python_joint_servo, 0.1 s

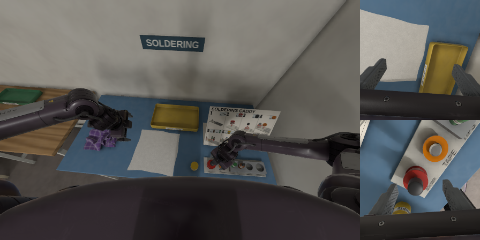R joints 52 55 -103 108 -51 -32 11, 300 -219 95, 0 1 -100, -85 -53 0, 74. L joints 88 72 -103 129 -66 -27 52, 420 259 306, 34 0 -94, 94 0 34, 110. Torso joints 944. Base. Head 0 57. Camera 126 1 841, 54 0 -84, 0 -100 0
right.servo_j([0.916, 0.965, -1.793, 1.885, -0.896, -0.562, 0.200])
right.gripper.move(0.074)
left.servo_j([1.528, 1.258, -1.797, 2.248, -1.153, -0.463, 0.908])
left.gripper.move(0.110)
torso.move(0.944)
base.move(0.000, 0.000, 0.000)
head.move(0.001, 1.000)

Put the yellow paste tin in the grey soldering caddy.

right.servo_j([0.918, 0.813, -1.791, 1.862, -0.971, -0.608, 0.183])
left.servo_j([1.528, 1.260, -1.797, 2.251, -1.153, -0.464, 0.908])
